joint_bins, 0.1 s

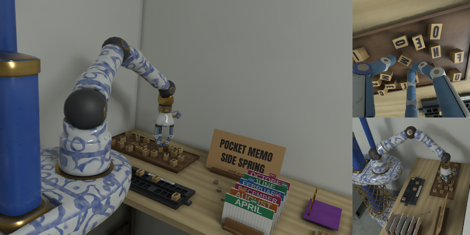R joints -32 64 -40 76 44 55 117, 618 90 60, 1 0 -100, -70 -72 -1, 27, tips 0 -43 146, 9 5 147, -9 5 147. Torso joints 590. Base. Camera -536 -602 611, 84 46 -30, 51 -86 10

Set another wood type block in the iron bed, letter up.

129 130 129 127 128 126 128 48 128 128 128 128 128 128 128 128 128 128 128 128 128
